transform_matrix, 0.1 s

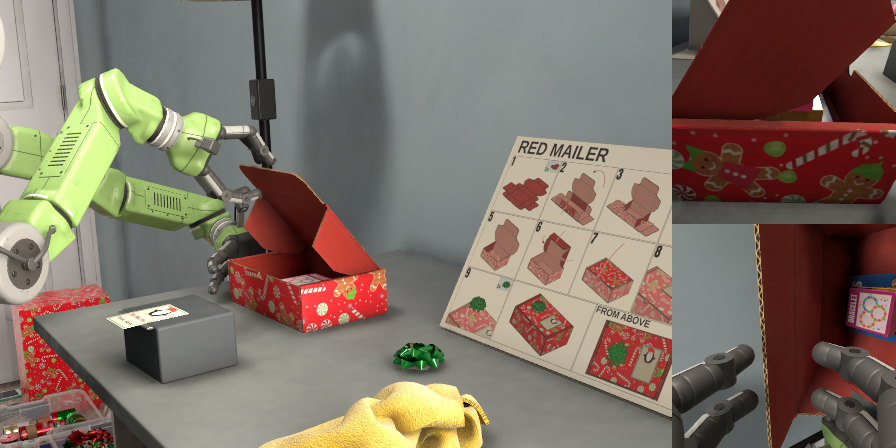R 541 10 979, 86 5 -50, -50 -3 -86, 39, tips 18 -27 146, 18 28 147, -18 27 147, -18 -27 147. L 598 98 798, 5 -97 -25, -100 -6 0, 126, tips 19 101 127, 18 -100 130, -18 -102 129, -18 101 129. Base. Camera -38 -1281 1169, 48 86 -19, 87 -49 -5
right matrix: 0.057 -0.502 0.863 0.541 -0.998 -0.031 0.048 0.010 0.003 -0.865 -0.503 0.979; gripper: 0.039; thumb: 0.018 -0.027 0.146; index: 0.018 0.028 0.147; middle: -0.018 0.027 0.147; ring: -0.018 -0.027 0.147
left matrix: 0.017 -0.998 0.053 0.598 -0.245 -0.056 -0.968 0.098 0.969 0.003 -0.245 0.798; gripper: 0.126; thumb: 0.019 0.101 0.127; index: 0.018 -0.100 0.130; middle: -0.018 -0.102 0.129; ring: -0.018 0.101 0.129
base: 0.000 0.000 0.000

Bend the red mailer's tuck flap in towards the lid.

right matrix: 0.058 -0.501 0.864 0.542 -0.998 -0.031 0.049 0.010 0.002 -0.865 -0.502 0.977; middle: -0.018 0.028 0.147; ring: -0.018 -0.028 0.146
left matrix: 0.017 -0.998 0.056 0.598 -0.242 -0.058 -0.969 0.092 0.970 0.003 -0.242 0.796; index: 0.018 -0.102 0.128; middle: -0.018 -0.102 0.128; ring: -0.018 0.102 0.128
